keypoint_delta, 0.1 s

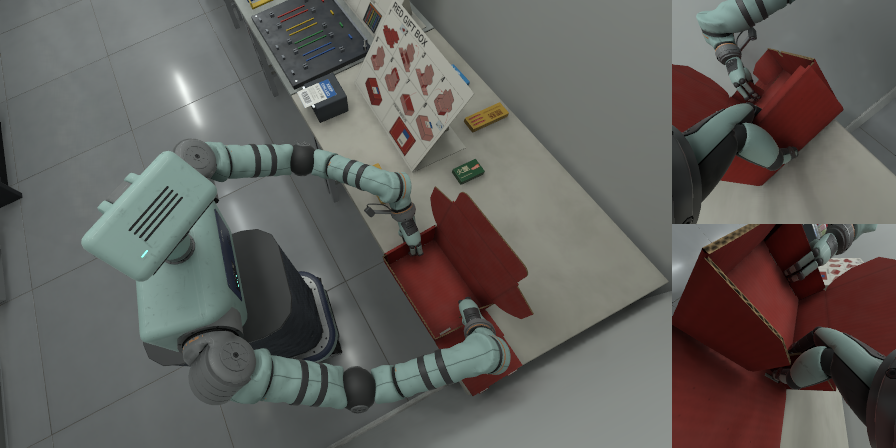R 237 990 150, 26 96 8, -16 -3 99, 0, tips 10 34 104, 16 43 104, 4 45 104. L 99 988 336, 4 100 -7, -48 8 87, 11, tips 13 -31 103, 19 -54 104, 4 -55 104. Base. Camera 1859, -10 92 39, 99 11 0

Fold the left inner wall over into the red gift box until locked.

R500500500501501496499501505t508531482i500482490m500486492 L499499500508499490497500510t501493497i499505498m500502499 B500500500
